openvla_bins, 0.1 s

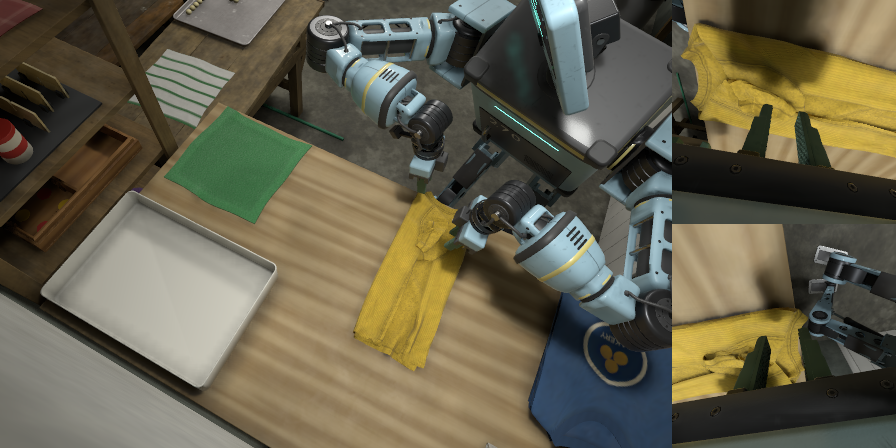R 219 -103 1090, 11 52 85, 42 -80 43, 33. L 267 34 1006, -26 34 90, -43 79 -43, 27. Base. Camera 991, 4 -46 -89

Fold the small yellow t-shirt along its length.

128 128 128 128 128 128 76 128 128 128 128 128 128 62 130 117 135
